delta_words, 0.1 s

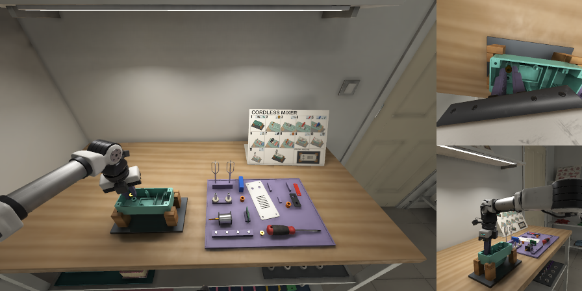R -326 514 384, -5 99 11, 93 0 36, 13. Base. Camera 637, 0 60 80, 100 0 0

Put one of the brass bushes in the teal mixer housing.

R down 9 tipaway 0 close 13
